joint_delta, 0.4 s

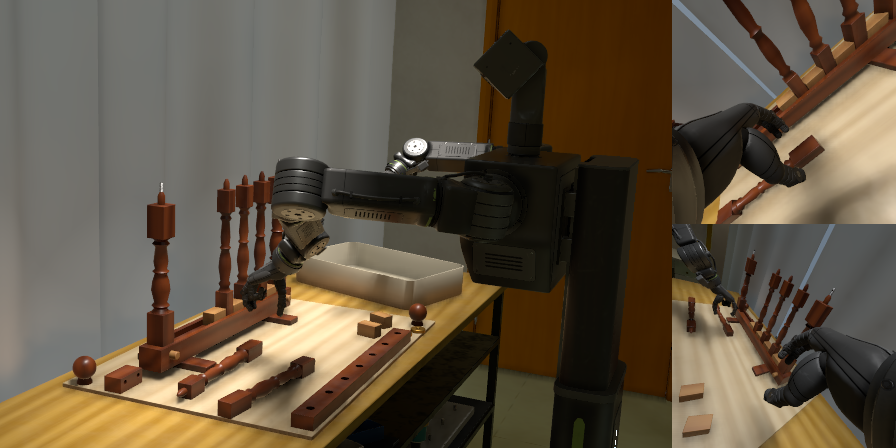R joints 105 83 -106 93 138 -55 -40, 493 -359 274, -1 40 -92, 77 59 25, 45, tips 13 11 105, 20 68 106, 5 68 106, -8 34 56, -18 33 50. L joints 97 29 -120 105 45 -56 98, 554 69 123, 3 -5 -100, -100 2 -3, 53, tips 12 -6 105, 20 -72 105, 5 -72 105, -9 -34 55, -19 -33 48. Torso joints 747. Base. Camera -297 1685 658, 39 -90 -19, -91 -40 4

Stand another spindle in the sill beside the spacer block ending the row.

R501500500499499499501500t500500500i500500500m500500500r500500499l500500500 L488570450697385412580499t500500500i500500500m500500500r500500499l501500501 T499 B500500500
